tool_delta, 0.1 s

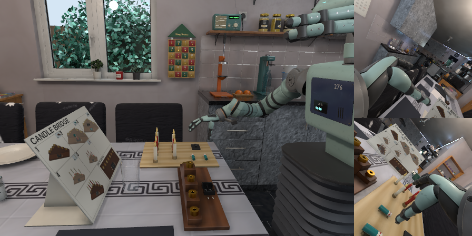R 113 331 959, -40 91 -2, -91 -40 -5, 81, tips 13 -10 103, 20 89 104, 6 90 105. L 165 -40 325, -87 15 47, 48 4 88, 81, tips 13 10 103, 18 -89 104, 3 -89 105. Base. Camera 464, 0 26 97, 100 -2 0

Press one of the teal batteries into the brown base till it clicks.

R500500504501500500500t500501501i500498500m500499500 L500500500
